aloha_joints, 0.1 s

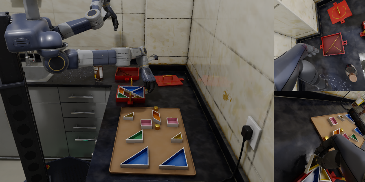R joints -3 85 -102 39 71 -99 128, 609 -96 73, -1 8 -100, 8 -99 -8, 0, tips 15 40 124, 24 53 125, 6 54 125, -10 42 57, -22 42 51. L joints -6 111 68 58 -84 -110 -52, 515 379 382, -38 0 -93, -93 0 38, 96, tips 15 12 123, 21 -106 124, 4 -106 125, -13 -107 122, -28 -104 102. Torso joints 554. Base. Camera 26 -1188 684, 37 81 -45, 91 -41 0
[-0.113, 1.934, 1.182, 1.018, -1.467, -1.928, -0.908, 1.00, 0.015, 0.012, 0.123, 0.021, -0.106, 0.124, 0.004, -0.106, 0.125, -0.013, -0.107, 0.122, -0.028, -0.104, 0.102, -0.054, 1.482, -1.779, 0.685, 1.232, -1.727, 2.242, 0.00, 0.015, 0.040, 0.124, 0.024, 0.053, 0.125, 0.006, 0.054, 0.125, -0.010, 0.042, 0.057, -0.022, 0.042, 0.051, 0.554, 0.000, 0.000, 0.000]

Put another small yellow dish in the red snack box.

[-0.113, 1.934, 1.182, 1.017, -1.467, -1.928, -0.908, 1.00, 0.015, 0.012, 0.123, 0.021, -0.106, 0.124, 0.004, -0.106, 0.125, -0.013, -0.107, 0.122, -0.028, -0.104, 0.102, -0.068, 1.479, -1.751, 0.876, 1.214, -1.767, 2.337, 0.00, 0.017, 0.056, 0.118, 0.022, 0.045, 0.122, 0.006, 0.047, 0.122, -0.011, 0.042, 0.057, -0.021, 0.041, 0.052, 0.554, 0.000, 0.000, 0.000]
